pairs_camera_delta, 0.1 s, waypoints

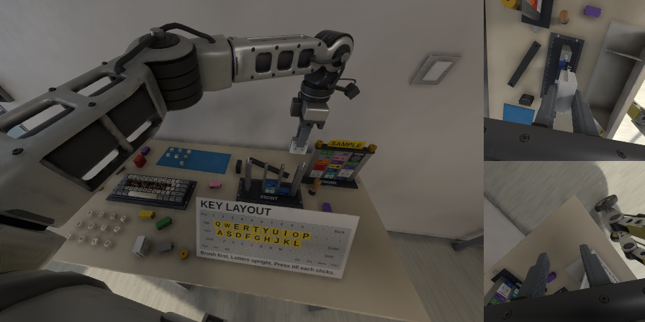R 433 157 264, 0 71 71, -57 58 -58, 44. L 165 -60 453, 0 70 71, -14 70 -70, 21. Base. Head 14 45. Camera 558, 0 -71 -71

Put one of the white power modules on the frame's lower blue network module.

R: position x=-1 y=-1 z=+0 | L: position x=+1 y=+10 z=+13 grip=-21 | base forward=+0 left=+0 turn_left=+0.0 | head pan=-0.4 tilt=-0.1
